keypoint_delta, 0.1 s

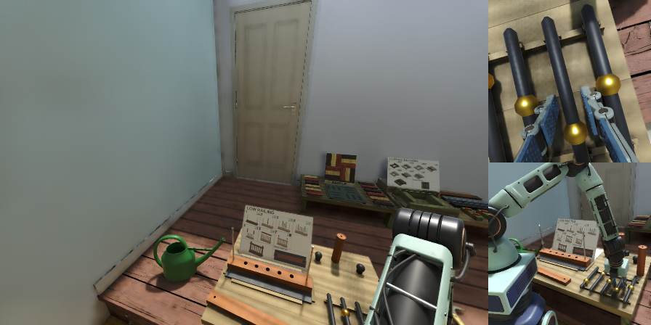R 525 836 336, 9 95 30, 95 0 -30, 36. Base. Camera 1066, 0 34 94, 100 0 0

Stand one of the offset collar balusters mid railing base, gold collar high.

R500500500500500500500500500
